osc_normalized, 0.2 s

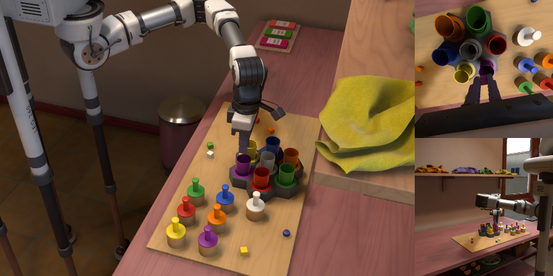R 692 -33 124, 0 0 -100, 4 -100 0, 16. Base. Camera 895 -938 888, -25 74 -62, 95 32 0

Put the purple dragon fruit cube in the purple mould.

[0.011, -0.040, -0.019, -0.010, -0.001, -0.044, 0.72, 0.000, 0.000, 0.000]
